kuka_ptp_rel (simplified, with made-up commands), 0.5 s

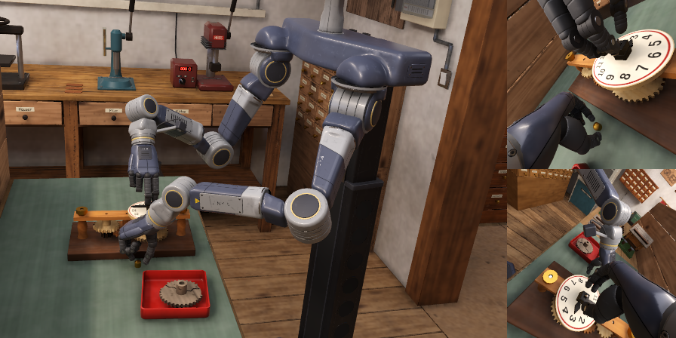R joints 10 34 -20 87 46 -99 -54, 485 -66 146, 0 0 -100, 21 98 0, 25, tips 14 26 125, 24 66 125, 6 66 125, -10 43 56, -22 41 52. L joints 32 53 -88 76 52 -46 2, 545 42 38, -1 0 -100, -72 69 0, 12, tips 15 -27 124, 16 -65 125, 6 -44 74, -10 -40 66, -21 -39 59. Torso joints 693. Base. Camera 870 1187 777, -44 -81 -38, -89 45 9

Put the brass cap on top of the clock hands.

R: PTP_REL {A1 9.24, A2 -5.36, A3 5.30, A4 11.32, A5 -6.47, A6 -2.45, A7 9.28}
R: GRIP(54.9)
R: SET_thumb({thumb_x 0.9, thumb_y -13.2, thumb_z 0.0})
R: SET_index({index_x 0.0, index_y 14.3, index_z 0.0})
R: SET_middle({middle_x 0.0, middle_y 14.5, middle_z 0.0})
R: SET_ring({ring_x 0.1, ring_y -2.8, ring_z 6.7})
R: SET_little({little_x -0.1, little_y -0.5, little_z 5.0})
L: PTP_REL {A1 -0.29, A2 -0.84, A3 -0.17, A4 -1.37, A5 -0.15, A6 1.16, A7 -0.81}
L: GRIP(3.1)
L: SET_thumb({thumb_x 0.2, thumb_y -4.1, thumb_z 0.4})
L: SET_index({index_x 0.2, index_y 3.1, index_z 0.7})
L: SET_middle({middle_x -0.2, middle_y 0.0, middle_z 1.7})
L: SET_ring({ring_x 0.0, ring_y 0.2, ring_z 1.7})
L: SET_little({little_x -0.2, little_y 0.3, little_z 1.2})
